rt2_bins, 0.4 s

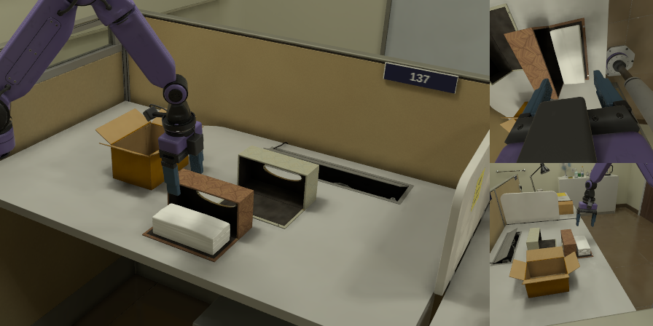R 504 -10 170, 10 10 -99, -70 -70 -14, 80. Camera 281 -1254 856, 24 86 -46, 97 -26 3

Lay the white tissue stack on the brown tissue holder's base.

1 128 128 128 128 128 128 38
